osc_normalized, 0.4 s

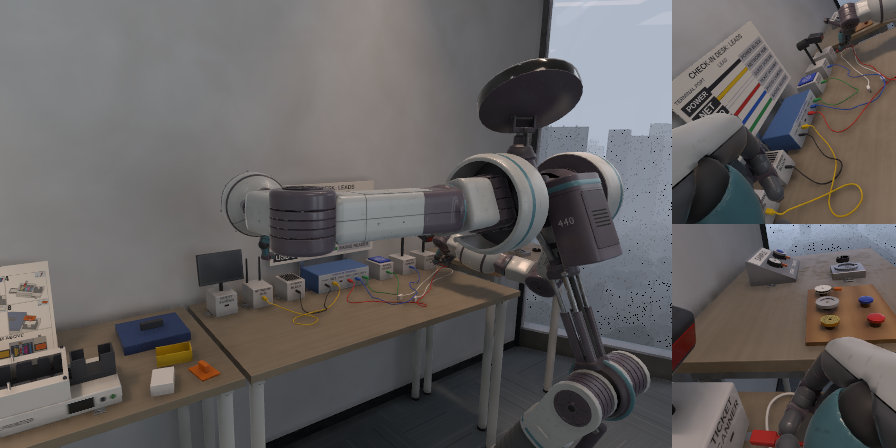R 828 -516 847, 61 -4 -79, -15 -99 -7, 0, tips 24 47 133, 28 66 136, 9 56 79. L 595 493 1086, 14 -10 -98, -60 78 -17, 9, tips 24 -38 133, 26 -80 135, 9 -54 93. Base. Camera -558 1058 1425, 81 -56 -18, -57 -82 0

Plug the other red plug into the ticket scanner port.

[0.025, 0.014, 0.014, 0.000, -0.012, -0.005, 1.00, 0.000, 0.000, 0.000, 0.000, 0.000, 0.000, 0.000, 0.000, 0.000, 0.000, 0.000, 0.000, 0.000, 0.000, 0.000, 0.85, 0.000, 0.000, 0.000, 0.000, 0.000, 0.000, 0.000, 0.000, 0.000, 0.000, 0.000, 0.000]
